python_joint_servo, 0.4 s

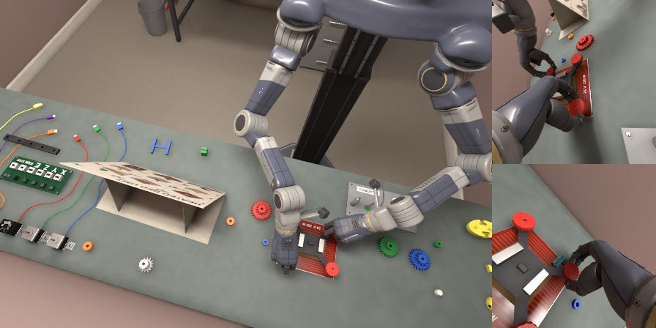R joints 14 44 -54 69 23 -62 19, 610 -39 46, 0 0 -100, 94 33 0, 34, tips 14 22 124, 24 71 125, 6 71 125, -10 43 56, -22 42 51. L joints 51 56 -93 90 72 -55 -29, 477 102 46, 0 1 -100, -44 90 1, 34, tips 17 -22 124, 24 -71 125, 5 -70 125, -11 -43 56, -22 -42 51. Torso joints 621. Base. Camera 789 -143 921, -45 -12 -88, -32 95 3
right.servo_j([0.239, 0.769, -0.935, 1.208, 0.406, -1.078, 0.323])
right.gripper.move(0.034)
right.move_thumb(0.014, 0.022, 0.124)
right.move_index(0.024, 0.071, 0.125)
right.move_middle(0.006, 0.071, 0.125)
right.move_ring(-0.010, 0.043, 0.056)
right.move_little(-0.022, 0.042, 0.051)
left.servo_j([0.893, 0.976, -1.617, 1.577, 1.264, -0.957, -0.505])
left.gripper.move(0.034)
left.move_thumb(0.017, -0.022, 0.124)
left.move_index(0.024, -0.071, 0.125)
left.move_middle(0.005, -0.070, 0.125)
left.move_ring(-0.011, -0.043, 0.056)
left.move_little(-0.022, -0.042, 0.051)
torso.move(0.621)
base.move(0.000, 0.000, 0.000)

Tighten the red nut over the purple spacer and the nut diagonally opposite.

right.servo_j([0.192, 0.757, -0.915, 1.217, 0.267, -1.138, 0.536])
right.gripper.move(0.019)
right.move_thumb(0.022, 0.053, 0.114)
right.move_index(0.022, 0.056, 0.121)
right.move_middle(0.006, 0.056, 0.119)
right.move_ring(-0.010, 0.044, 0.055)
right.move_little(-0.021, 0.041, 0.051)
left.servo_j([0.851, 0.997, -1.585, 1.505, 1.413, -1.015, -0.747])
left.gripper.move(0.019)
left.move_thumb(0.015, -0.053, 0.113)
left.move_index(0.022, -0.054, 0.121)
left.move_middle(0.006, -0.055, 0.119)
left.move_little(-0.022, -0.042, 0.052)
